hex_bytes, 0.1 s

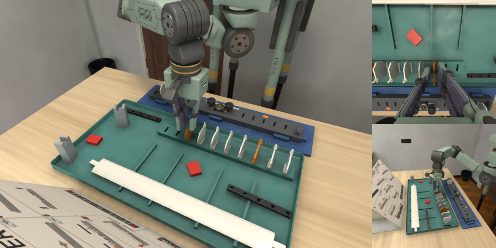R -6 388 437, 0 100 0, -90 0 45, 16. Base. Camera 468, -2 67 74, 100 2 0

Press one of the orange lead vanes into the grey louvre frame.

8007FF864800800800DDD800800800
